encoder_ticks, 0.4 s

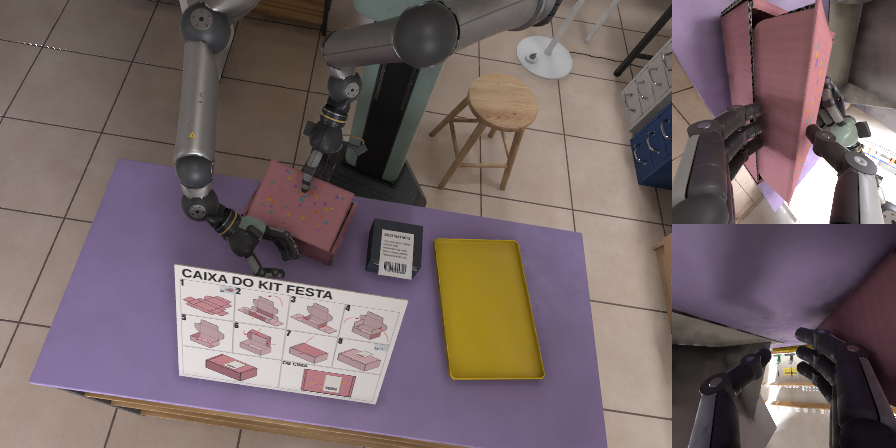R joints 71 20 -101 48 -32 45 -49, 654 -16 868, -3 82 -57, -100 -4 0, 28, tips 0 -24 145, 23 22 147, 0 22 147, -23 22 146. L joints 106 -20 -127 114 -75 -33 48, 465 -42 930, 67 2 -74, 74 1 67, 49, tips 0 34 145, 23 -32 147, 0 -32 147, -23 -32 147. Torso joints 787. Base. Camera 1018 170 1899, -44 -10 -89, -42 90 10
2858,2281,895,2599,1679,2566,1486,28,0,-24,145,23,22,147,0,22,147,-23,22,146,3252,1825,598,3340,1192,1672,2591,49,0,34,145,23,-32,147,0,-32,147,-23,-32,147,787,0,0,2048

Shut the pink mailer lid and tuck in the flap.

2857,2284,898,2604,1679,2561,1486,29,0,-24,145,23,22,147,0,22,146,-23,22,146,3251,1976,672,3313,1317,1862,2350,45,0,32,145,23,-30,148,0,-31,147,-23,-31,147,786,0,0,2048
